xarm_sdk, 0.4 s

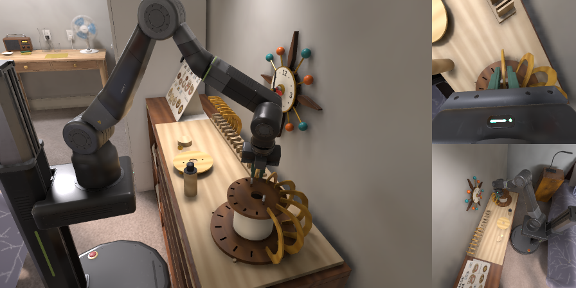R 557 -227 147, 12 27 -96, 90 -44 -1, 15. Base. Camera 196 -855 655, 28 82 -49, 95 -31 4
arm.set_servo_cartesian([557.2, -227.2, 146.7, -179.7, -17.1, 64.0])
arm.set_gripper_position(112)
base.move(0.0, 0.0, 0.0)

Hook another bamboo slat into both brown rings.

arm.set_servo_cartesian([557.4, -227.0, 154.8, -179.7, -17.2, 64.0])
arm.set_gripper_position(151)
base.move(-0.1, 0.1, 0.0)
